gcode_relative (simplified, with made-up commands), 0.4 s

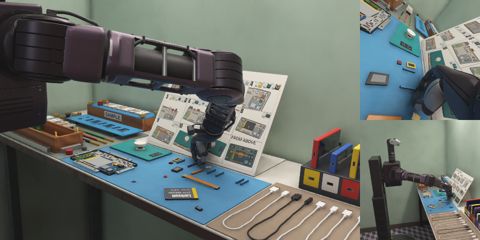R 577 -82 1, 0 0 -100, 48 88 0, 6, tips 15 26 90, 15 53 92, 5 36 62, -9 34 55, -18 33 50. Base. Camera -247 -711 387, 74 63 -24, 65 -76 3

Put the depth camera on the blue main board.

G91 G1 X0.0 Y-0.7 Z-1.7 A0.0 B0.0 C0.0 S5.4
